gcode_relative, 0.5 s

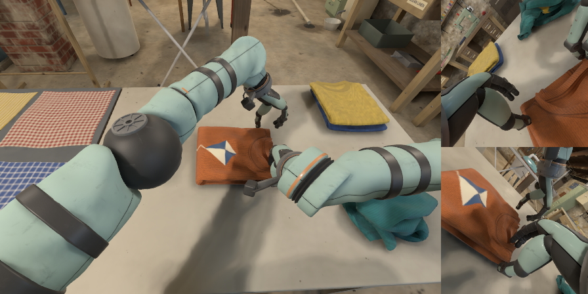R 464 -145 40, 11 -2 -99, 98 -18 11, 40, tips 13 13 104, 18 66 106, 3 66 105. L 616 -162 45, -1 7 -100, -10 99 7, 40, tips 12 -13 104, 18 -66 105, 3 -66 105. Base. Head -3 35. Camera 220 -6 442, 63 -4 -78, -5 -100 1

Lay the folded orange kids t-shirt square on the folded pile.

T1 G91 G1 X1.3 Y-1.4 Z-7.7 A0.0 B0.0 C0.0 S40.6
T2 G91 G1 X-3.0 Y2.8 Z-11.3 A-0.6 B0.1 C7.7 S39.9
